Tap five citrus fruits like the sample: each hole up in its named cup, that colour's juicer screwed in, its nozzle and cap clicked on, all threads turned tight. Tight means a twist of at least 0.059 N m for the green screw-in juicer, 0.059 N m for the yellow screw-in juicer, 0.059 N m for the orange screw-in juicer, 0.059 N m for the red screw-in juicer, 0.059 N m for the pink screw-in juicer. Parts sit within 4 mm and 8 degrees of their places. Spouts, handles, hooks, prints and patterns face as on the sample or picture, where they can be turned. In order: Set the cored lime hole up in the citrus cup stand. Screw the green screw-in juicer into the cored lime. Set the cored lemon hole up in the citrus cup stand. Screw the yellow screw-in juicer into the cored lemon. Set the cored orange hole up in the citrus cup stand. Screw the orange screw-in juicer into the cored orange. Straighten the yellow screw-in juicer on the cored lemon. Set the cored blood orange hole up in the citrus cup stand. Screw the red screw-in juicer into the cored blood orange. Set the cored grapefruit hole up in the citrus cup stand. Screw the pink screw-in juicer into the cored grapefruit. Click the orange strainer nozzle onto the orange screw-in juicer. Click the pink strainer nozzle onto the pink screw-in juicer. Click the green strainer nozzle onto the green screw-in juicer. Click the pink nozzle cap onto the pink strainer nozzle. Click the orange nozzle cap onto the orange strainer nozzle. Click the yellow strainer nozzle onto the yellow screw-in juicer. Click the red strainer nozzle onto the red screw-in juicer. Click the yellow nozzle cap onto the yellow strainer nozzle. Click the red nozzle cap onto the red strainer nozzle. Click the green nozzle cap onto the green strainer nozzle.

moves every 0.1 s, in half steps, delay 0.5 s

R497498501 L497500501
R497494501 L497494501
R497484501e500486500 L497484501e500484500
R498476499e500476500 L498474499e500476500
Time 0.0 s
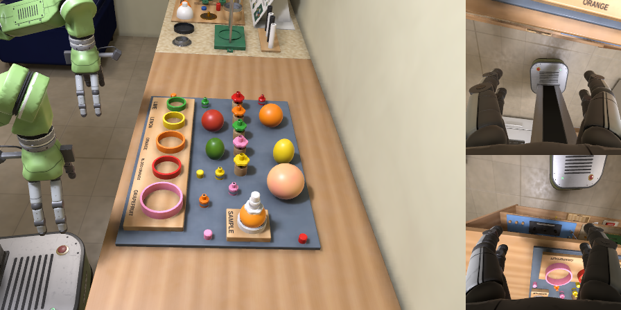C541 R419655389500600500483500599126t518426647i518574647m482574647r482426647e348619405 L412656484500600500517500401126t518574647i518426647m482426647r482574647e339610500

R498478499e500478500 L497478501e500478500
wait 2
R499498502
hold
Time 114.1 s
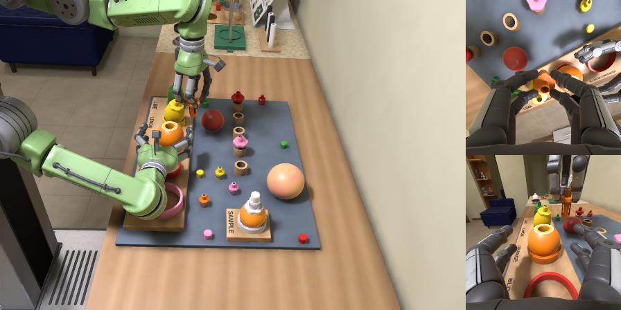C541 R466664457507511599600500493098t518443647i518557646m482557647r482443647e392625408 L479648475501600500454501411017t519518646i518485646m482484646r482519646e406596500

L497500501499500502500
L497500501
Rm500492500r500508500 Lt499489496r500484494
Rm500487501r500513501
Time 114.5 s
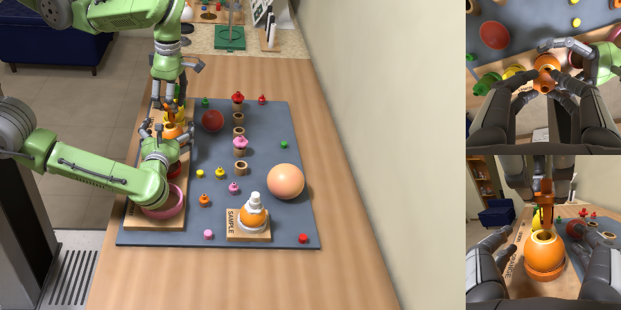C541 R466665464507510599600500493098t518443647i518557646m482557647r482443647e392626409 L467647466501600501471501404017t519518646i518485646m482484646r482519646e399600500

Rm500487501r500513501
Rm500489501r500510501
Rm500490501r500510501
Rm500490501r500509501
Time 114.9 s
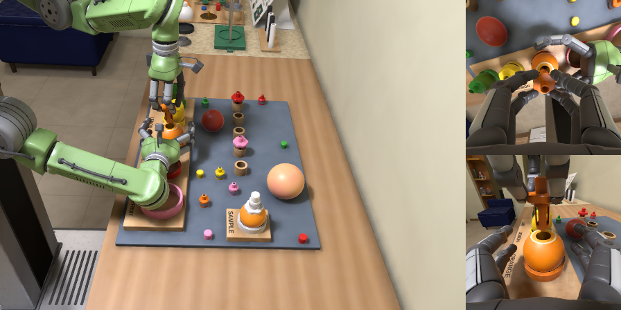C541 R466666464508510599600500492098t518443647i518557646m482557647r482443647e392626409 L466647466500600500473500404017t519518646i518485646m482484646r482519646e399600500

Rm500490500r500510500
Rm500490500
hold
Rr500509500
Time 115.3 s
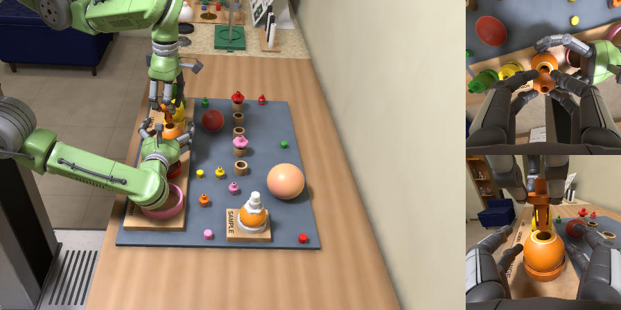C541 R466666464508510599600500492098t518443647i518557646m482545648r482455647e392626409 L466647466500600500473500404017t519518646i518485646m482484646r482519646e399600500

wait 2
L499508497498488499500
L502518494498478499500
L499522497498482499500
L499520502500496500500
L498512503500522500500
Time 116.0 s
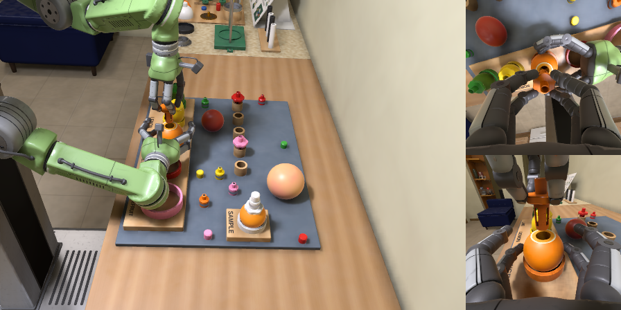C541 R466666464508510599600500492098t518443647i518557646m482541649r482458649e392626409 L466647466500600500473500404017t519518646i518485646m482484646r482519646e399600500

L499504502500548500500
L497504501500576500500
L499506502501598498500
L499506502501608498500
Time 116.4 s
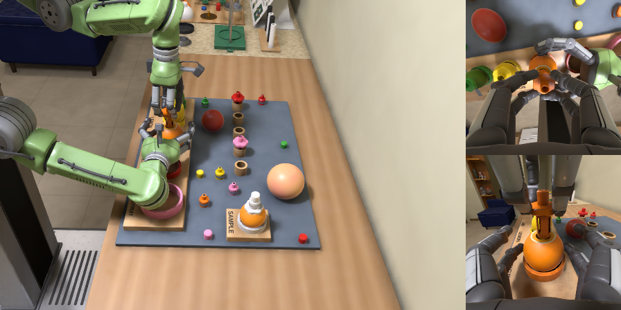C541 R466666464508510599600500492098t518443647i518557646m482541649r482458649e392626409 L466651465500600500483500401017t519518646i518485646m482484646r482519646e399601500

L497506501500610500500
L497506501500610500500
L499506502501608498500
L499506502501608498500
